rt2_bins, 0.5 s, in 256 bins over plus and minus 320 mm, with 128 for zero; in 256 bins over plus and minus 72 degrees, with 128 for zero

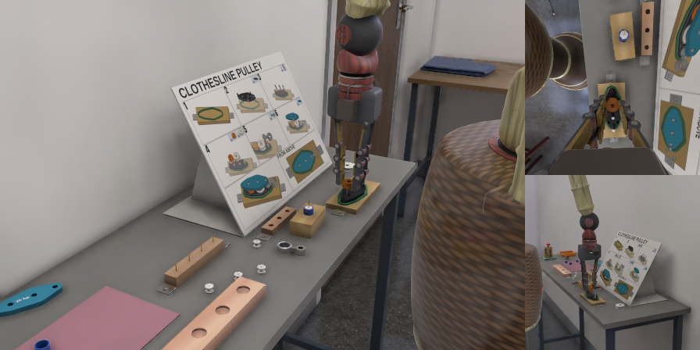R 410 3 840, -1 0 -100, 92 38 -1, 24. Camera -269 751 1264, 73 -57 -39, -61 -79 0

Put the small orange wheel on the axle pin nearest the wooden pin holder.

0 128 128 125 128 128 128 218
